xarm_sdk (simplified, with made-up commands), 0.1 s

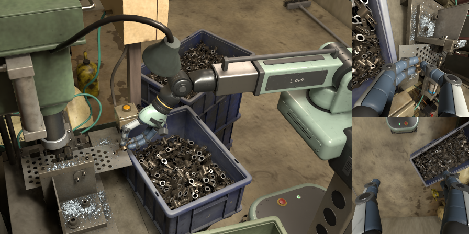R 616 90 387, 1 0 -100, 0 100 0, 126, tips 0 -75 146, 12 74 147, -12 74 147. L 111 835 143, -2 60 -80, -2 80 60, 5, tips 0 29 144, 12 8 143, -12 6 144. Camera -778 1093 1078, 68 -31 -66, -36 -93 5
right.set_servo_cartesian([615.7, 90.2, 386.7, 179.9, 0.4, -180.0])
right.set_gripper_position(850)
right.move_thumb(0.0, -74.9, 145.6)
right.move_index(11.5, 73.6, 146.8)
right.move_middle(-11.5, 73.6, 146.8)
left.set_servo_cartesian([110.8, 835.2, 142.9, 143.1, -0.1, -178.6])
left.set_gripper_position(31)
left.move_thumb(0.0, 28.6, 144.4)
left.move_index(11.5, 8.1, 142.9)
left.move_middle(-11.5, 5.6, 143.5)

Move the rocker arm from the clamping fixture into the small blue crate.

right.set_servo_cartesian([615.7, 90.3, 386.7, 179.9, 0.4, -180.0])
left.set_servo_cartesian([106.0, 772.6, 132.8, 148.8, -0.2, -178.1])
left.set_gripper_position(1)
left.move_thumb(0.0, 20.2, 142.5)
left.move_index(11.5, 10.4, 141.7)
left.move_middle(-11.5, 14.2, 138.2)
